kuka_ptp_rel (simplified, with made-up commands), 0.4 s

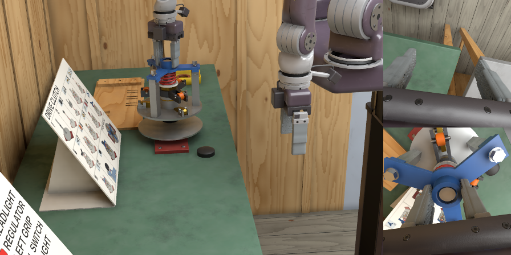R joints 9 29 32 85 1 35 -68, 468 -254 241, 0 1 -100, -84 54 1, 44. L joints 40 11 27 136 -1 6 -39, 230 330 250, 0 0 -100, 0 100 0, 94. Torso joints 837. Base. Camera 539 1545 856, -7 -90 -42, -100 9 -3

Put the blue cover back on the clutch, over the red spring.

R: PTP_REL {A1 0.04, A2 0.02, A3 0.18, A4 0.09, A5 -0.25, A6 -0.47, A7 0.19}
R: GRIP(59.6)
